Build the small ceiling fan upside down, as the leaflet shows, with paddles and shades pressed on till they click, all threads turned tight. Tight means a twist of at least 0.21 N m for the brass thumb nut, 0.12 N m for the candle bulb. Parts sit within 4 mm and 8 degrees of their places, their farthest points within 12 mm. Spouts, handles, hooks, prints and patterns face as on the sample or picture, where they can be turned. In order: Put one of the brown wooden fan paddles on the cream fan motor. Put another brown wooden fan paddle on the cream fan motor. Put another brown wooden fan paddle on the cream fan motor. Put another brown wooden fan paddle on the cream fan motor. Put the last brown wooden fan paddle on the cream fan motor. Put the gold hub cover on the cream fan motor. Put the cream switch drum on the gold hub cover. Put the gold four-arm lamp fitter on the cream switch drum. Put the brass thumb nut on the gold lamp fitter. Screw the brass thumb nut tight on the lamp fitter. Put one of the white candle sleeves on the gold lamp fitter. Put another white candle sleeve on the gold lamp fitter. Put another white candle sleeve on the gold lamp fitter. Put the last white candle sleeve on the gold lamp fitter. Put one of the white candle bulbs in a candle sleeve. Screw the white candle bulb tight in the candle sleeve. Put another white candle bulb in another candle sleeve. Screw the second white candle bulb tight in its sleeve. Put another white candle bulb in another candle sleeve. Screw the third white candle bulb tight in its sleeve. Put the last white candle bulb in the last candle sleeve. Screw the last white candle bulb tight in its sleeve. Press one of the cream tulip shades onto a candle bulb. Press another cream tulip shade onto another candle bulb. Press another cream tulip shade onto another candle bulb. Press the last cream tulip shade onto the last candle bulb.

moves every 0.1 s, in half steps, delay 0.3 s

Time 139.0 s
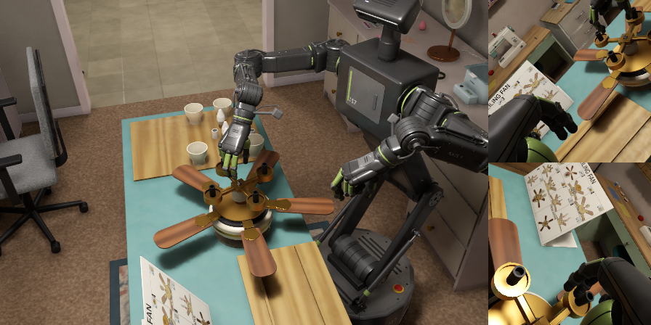C539 R488736537499600499448499415063t515508625i524585625m506586625r490540566l479539560e498704632 L561713477500600501600500491049t515485624i524422625m506421626r491460566l478461560e649695473

B514554453
B513552454
B512547457
B511542462
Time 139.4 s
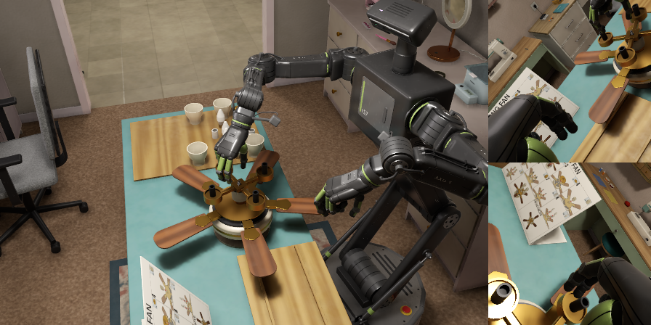C539 R484736531500600499436499423063t515508625i524585625m506586625r490540566l479539560e509704623 L547714461500600501597500477049t515485624i524422625m506421626r491460566l478461560e634695445

B509535469
B507528475
B504519483
R498502504 B502510491
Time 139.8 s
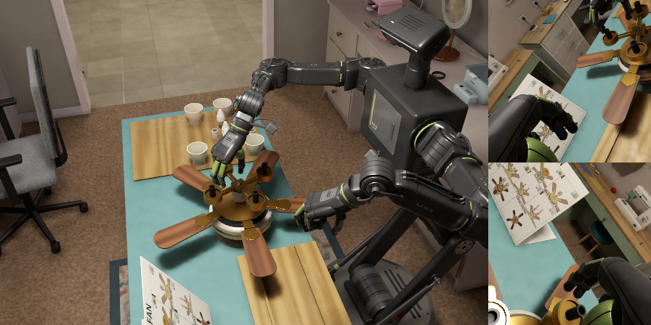C539 R482736528499600499428499431063t515508625i524585625m506586625r490540566l479539560e515704618 L537714451500600501594500466049t515485624i524422625m506421626r491460566l478461560e623695429

hold
hold
hold
hold
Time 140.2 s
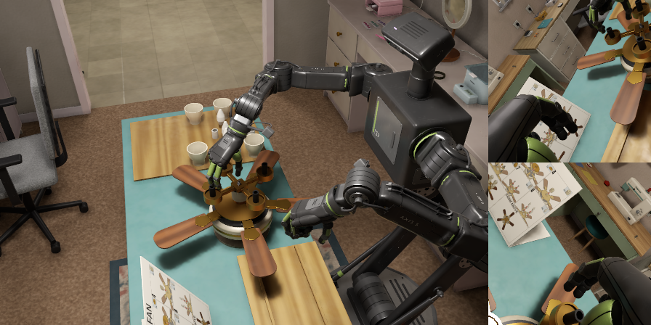C539 R480736526499600500424499435063t515508625i524585625m506586625r490540566l479539560e518704614 L530714446500600501592500461049t515485624i524422625m506421626r491460566l478461560e615695419

hold
hold
hold
hold
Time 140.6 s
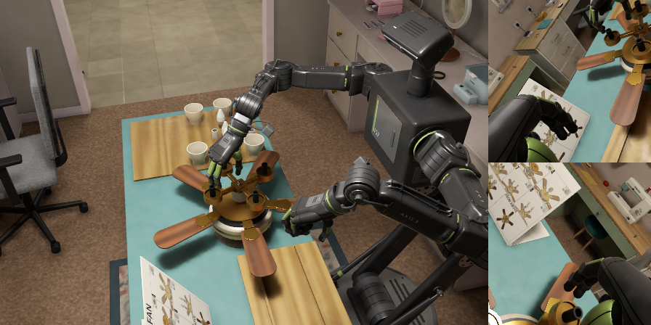C539 R480736527499600499424499435063t515508625i524585625m506586625r490540566l479539560e518704614 L530713447500600501592500461049t515485624i524422625m506421626r491460566l478461560e616695419

hold
hold
R497484510500502500500t500509500i500495500m500495500
R497466526500506500500
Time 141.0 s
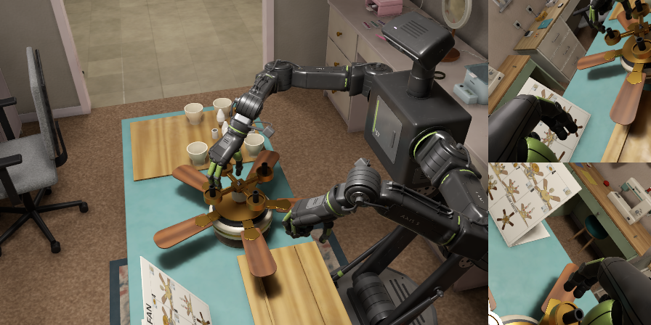C539 R480736526499600499424499435063t515508625i524585625m506586625r490540566l479539560e518704614 L530713447500600501592500461049t515485624i524422625m506421626r491460566l478461560e616695419

R495472560500514500500t500504500i500495500m500495500
R496492590500522500500t500503500i500495500m500495500
R496508606500526498500t500503500i500498500m500498500
R496516608500526498500t501518497i499492499m500492498r500500498l500500498e530502594
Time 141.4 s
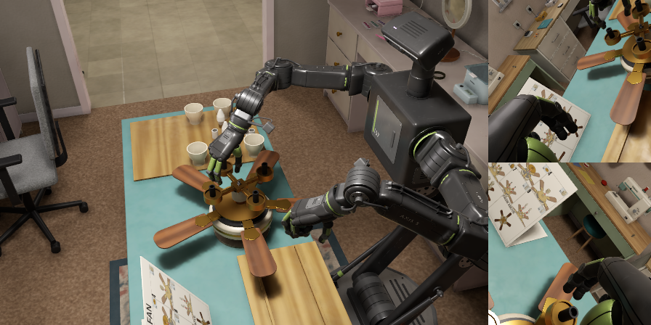C539 R480731530499600499422499437051t515515625i524581625m506581625r490540566l479539560e519702619 L530714447500600501592500461049t515485624i524422625m506421626r491460566l478461560e616695419

R496520606500526500500t500506499i500496500m500496499r499500500l500500499e536498593
R498522604500526500500t500496500i501500500m501500500r500500501l500500501
R498524604500526498500i501503500
R496524604500526498500i500502500m500502501
